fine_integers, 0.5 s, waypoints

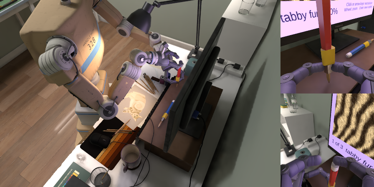R 533 -77 339, 88 32 -36, 34 -94 1, 20, tips 0 -18 130, 0 18 131. L 538 -101 193, 41 -87 -26, -91 -42 -3, 9, tips 0 14 130, 0 -11 131. Base. Camera 373 -811 1020, -4 61 -79, 100 3 -3
53252,-7724,33910,-24079,-4372,-16520,1963,0,-1837,12977,0,1787,13084,53788,-10117,19323,17487,-11473,13660,876,0,1397,13006,0,-1138,13091,0,0,0

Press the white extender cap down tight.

53186,-7458,33121,-24077,-4390,-16531,1996,0,-1830,12977,0,1798,13076,53767,-10115,19314,17487,-11476,13660,0,0,-894,11212,0,2168,9988,-2,5,-1
